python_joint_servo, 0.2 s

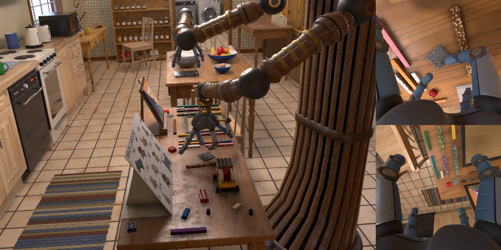R joints 29 66 79 96 -66 -102 -130, 259 -852 1074, 0 0 -100, 98 18 0, 195, tips 0 -110 179, 109 0 179, 0 109 179, -109 0 179. L joints -1 61 -106 86 61 -74 11, 468 -201 817, 0 0 -100, -9 100 0, 50, tips 0 35 164, 146 0 158, 0 -35 165, -137 0 165. Torso joints 483. Base. Camera 1150 1199 1598, -36 -85 -39, -91 41 -4
right.servo_j([0.502, 1.155, 1.376, 1.671, -1.161, -1.786, -2.263])
right.gripper.move(0.195)
right.move_thumb(0.000, -0.110, 0.179)
right.move_index(0.109, 0.000, 0.179)
right.move_middle(0.000, 0.109, 0.179)
right.move_ring(-0.109, 0.000, 0.179)
left.servo_j([-0.014, 1.066, -1.852, 1.508, 1.060, -1.293, 0.187])
left.gripper.move(0.050)
left.move_thumb(0.000, 0.035, 0.164)
left.move_index(0.146, 0.000, 0.158)
left.move_middle(0.000, -0.035, 0.165)
left.move_ring(-0.137, 0.000, 0.165)
torso.move(0.483)
base.move(0.000, 0.000, 0.000)

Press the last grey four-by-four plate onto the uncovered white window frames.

left.move_middle(0.000, -0.035, 0.164)
left.move_ring(-0.143, 0.000, 0.160)
